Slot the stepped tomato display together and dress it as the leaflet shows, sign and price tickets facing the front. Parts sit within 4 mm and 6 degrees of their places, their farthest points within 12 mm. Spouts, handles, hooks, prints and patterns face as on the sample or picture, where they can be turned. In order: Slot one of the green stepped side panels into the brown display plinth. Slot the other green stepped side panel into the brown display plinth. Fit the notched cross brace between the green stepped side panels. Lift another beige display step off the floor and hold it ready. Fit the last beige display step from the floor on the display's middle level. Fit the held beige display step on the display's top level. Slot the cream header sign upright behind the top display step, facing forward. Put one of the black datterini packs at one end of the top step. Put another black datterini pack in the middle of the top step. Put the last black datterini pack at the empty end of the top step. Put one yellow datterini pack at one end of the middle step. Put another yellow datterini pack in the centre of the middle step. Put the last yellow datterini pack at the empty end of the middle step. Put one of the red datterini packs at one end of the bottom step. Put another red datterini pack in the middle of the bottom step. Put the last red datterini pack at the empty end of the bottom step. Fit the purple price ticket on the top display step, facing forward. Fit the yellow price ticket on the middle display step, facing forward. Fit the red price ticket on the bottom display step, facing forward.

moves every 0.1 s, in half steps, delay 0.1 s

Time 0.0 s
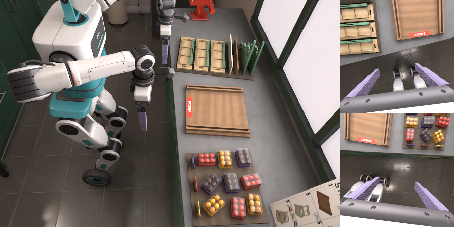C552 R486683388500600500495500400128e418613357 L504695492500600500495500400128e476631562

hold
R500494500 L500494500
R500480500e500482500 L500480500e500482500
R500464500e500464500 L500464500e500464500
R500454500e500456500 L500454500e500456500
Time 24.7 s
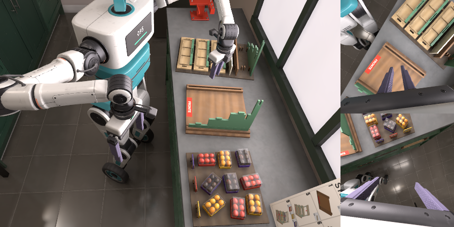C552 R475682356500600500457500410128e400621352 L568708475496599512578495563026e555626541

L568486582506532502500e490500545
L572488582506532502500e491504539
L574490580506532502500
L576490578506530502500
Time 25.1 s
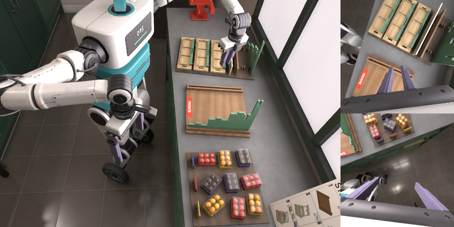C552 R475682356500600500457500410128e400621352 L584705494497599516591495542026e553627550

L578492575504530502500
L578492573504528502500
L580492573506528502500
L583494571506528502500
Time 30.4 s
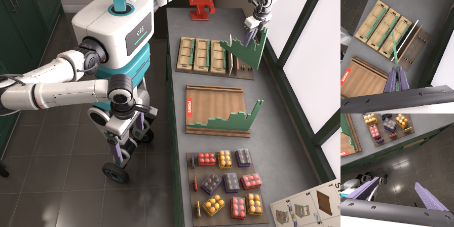C552 R475682356500600500457500410128e400620352 L603693507495599513574495567008e552626551

L424526422492434495500
L426526422490434495500
L428526424490438495500
L439526437492446495500
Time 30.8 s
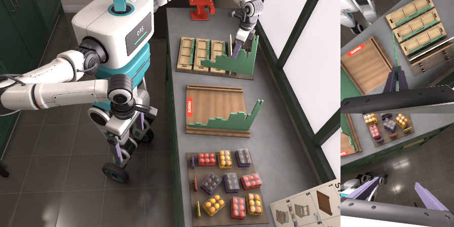C552 R475682356500600500457500410128e400620352 L586699490495600505533497594008e552624551

L454526452494458496500
L472522470496474498500
L487514485498488500500
L495506494
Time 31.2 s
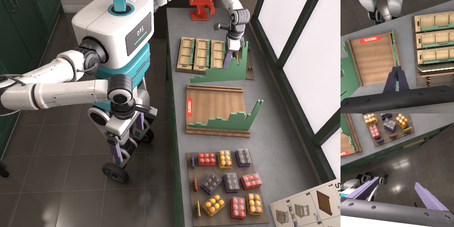C552 R475682356500600500457500410128e400620352 L578704480498600500507500600008e552625549

L498502498500498500500
hold
hold
hold
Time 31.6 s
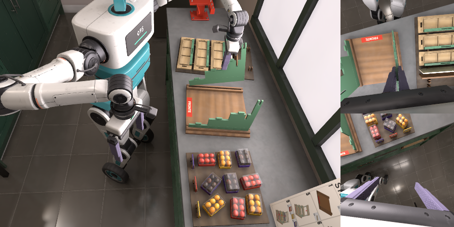C552 R475682356500600500457500410128e400620352 L577704480498600500505500600008e553625549

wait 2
L500502500
L500506502
L500510502
L500514500
L500518500e500500498
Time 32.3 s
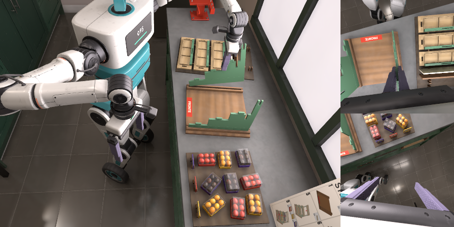C552 R475682356500600500457500410128e400620352 L577707480498600500505500600008e553626549

L500520500500500502500
L500528500500500504500
L502536500500500506500
L506538500499500512500
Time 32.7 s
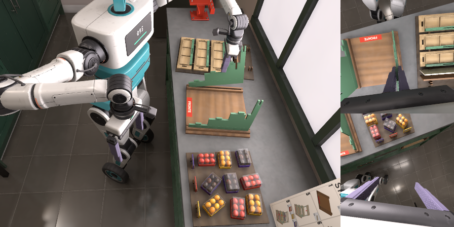C552 R475682356500600500457500410128e400620352 L578710480495600500505500600008e554627548

L510536501501500516500
L508536501501500516500
L504536500501500514500
L502534500499500512500
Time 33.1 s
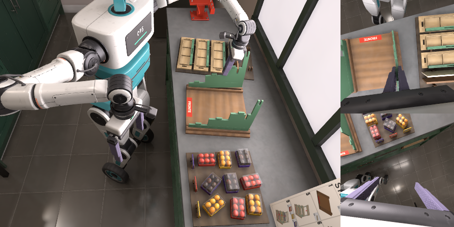C552 R475682356500600500457500410128e400621352 L580715480484599501505500600008e556631543

L500536502499500510500
L500538502499500508500
L500536500501500508500
L498532500502500506500
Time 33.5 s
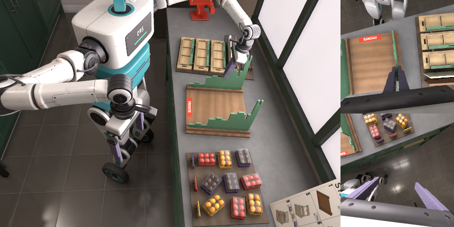C552 R475682356500600500457500410128e400621352 L582719480477597501505500600008e557635540

L496526502
L496526502500500502500
hold
hold
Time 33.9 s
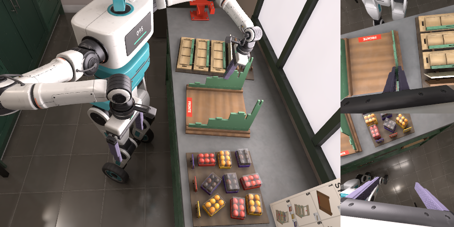C552 R474682356500600500457500410128e400620352 L583720480477597502505500600008e558636539

L496520502
L498514502
L498508502498500500500
L500502502
hold
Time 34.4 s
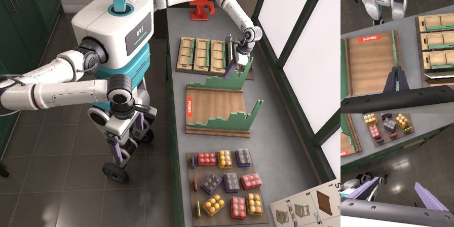C552 R475682356500600500457500410128e400621352 L583720480477597501505500600008e557636539

L500500500500500500518
hold
hold
hold
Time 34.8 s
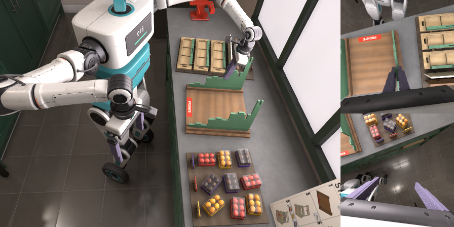C552 R475682356500600500457500410128e400620352 L583720480477597501505500600020e557636539

hold
hold
L500488500
L500470502
L500446502500502500500
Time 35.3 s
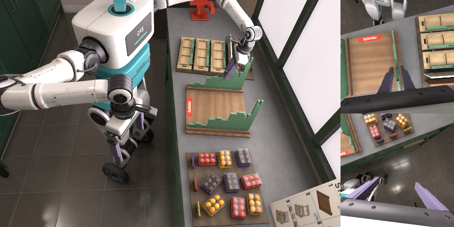C552 R475682356500600500457500410128e400620352 L583718480477597501505500600026e557634540

L502428506500506500500
L504426524500516500500
L506438547498530500496e488470527
L510468571498548498500
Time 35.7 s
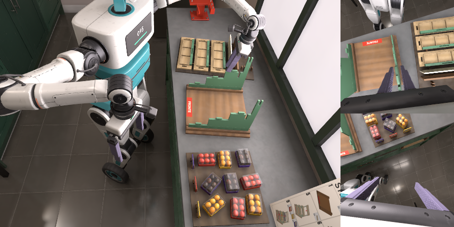C552 R475682356500600500457500410128e400620352 L583703484478597503515501599026e555628544

L517498590498560498500
L524520598498566498500
L530532601496570498500
L536538601498570498500
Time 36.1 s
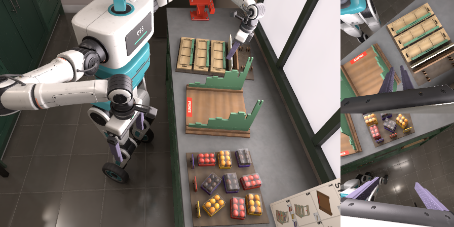C552 R475682356500600500457500410128e400620352 L588703504483598510557502582022e551630557

L540538600498568496500
L544538596498566498500e480518545
L551540592496564498500e483518537
L555538589496564496500e483516533
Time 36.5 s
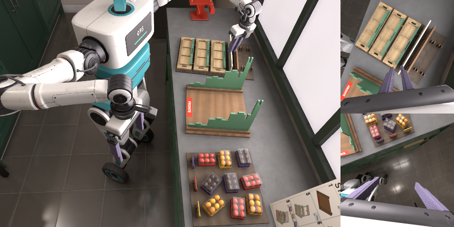C552 R475682356500600500457500410128e400621352 L597712525491599514590502543022e547635567

L555538587498562496500
L554532579498554498500
L547528566498546498500
L535518543500532498500
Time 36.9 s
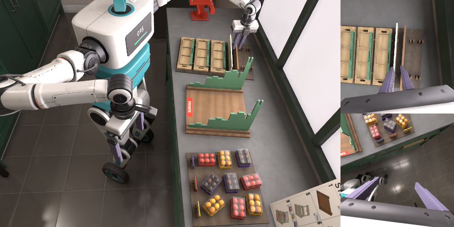C552 R475682356500600500457500410128e400621352 L609720544499599514600501501022e545639571

L520510526500518498500
L509504511500510498500
hold
hold
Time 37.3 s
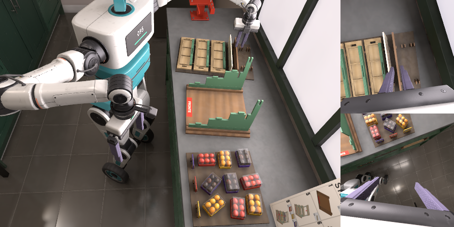C552 R475682356500600500457500410128e400621352 L613722549502599514599500487022e545640571

hold
hold
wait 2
L500512498
L500528498500500498500
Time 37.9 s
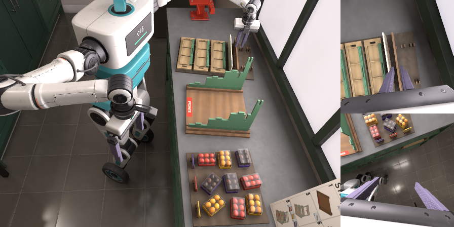C552 R475682356500600500457500410128e400621352 L613723549502599514599500488022e545640571

L500548500
L500562500498500498500
L500564500
L500554500
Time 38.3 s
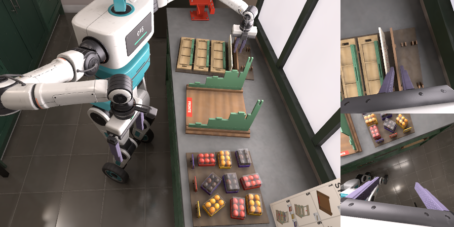C552 R475682356500600500457500410128e400621352 L612735549503599514599499488022e546645570

L500534500
L500518500
L502508500
hold
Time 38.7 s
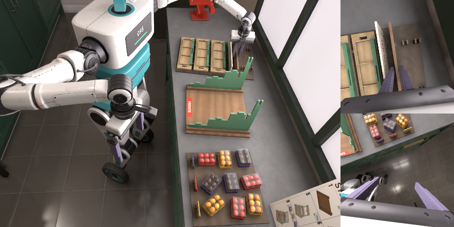C552 R475682356500600500457500410128e400621352 L613740549503599513599499488022e547647569

hold
L500498500500500500478
hold
L500500500
hold
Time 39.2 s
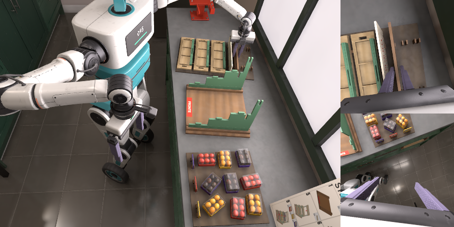C552 R475682356500600500457500410128e400621352 L613740549503599513599499488019e547647569

hold
L500500498500500498500
hold
hold
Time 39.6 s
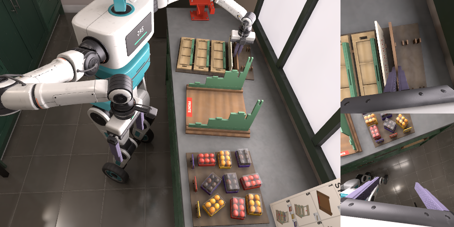C552 R475682356500600500457500410128e400621352 L612740549502599513599499488007e547647569

L502492500
L502482500
L502456500
L498430496e489468513
L485406489
